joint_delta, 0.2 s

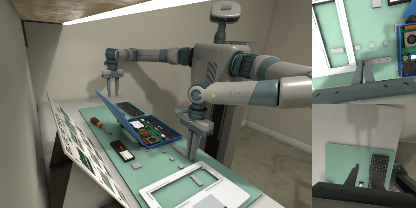R joints 81 64 -78 110 -93 95 -42, 547 -390 103, 0 0 -100, -100 2 0, 38. L joints 92 57 -105 125 83 -78 -111, 482 287 36, 0 0 -100, 0 -100 0, 8. Torso joints 670. Base. Camera 955 699 462, -54 -77 -34, -83 55 6

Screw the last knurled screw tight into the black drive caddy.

R499500500500499499500500 L522500501506520490509493 T501 B500500500
